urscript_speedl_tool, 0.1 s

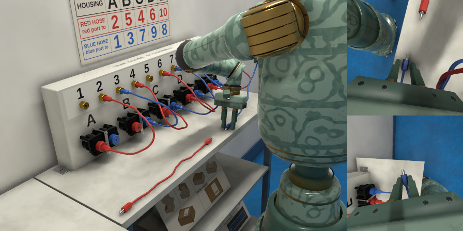R 352 378 1439, 1 98 22, 93 7 -35, 15. L 172 540 1127, -11 98 -17, -82 0 57, 27. Base. Camera 554, -3 40 92, 100 6 0

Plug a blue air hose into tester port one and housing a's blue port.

speedl(in_tool([0.000, 0.000, 0.000, 0.00, 0.00, 0.00]), a=5) # right
rq_move(254) # right
speedl(in_tool([0.005, -0.004, 0.003, 0.00, 0.00, 0.00]), a=5) # left
rq_move(255) # left
set_base([0.000, 0.000, 0.00])
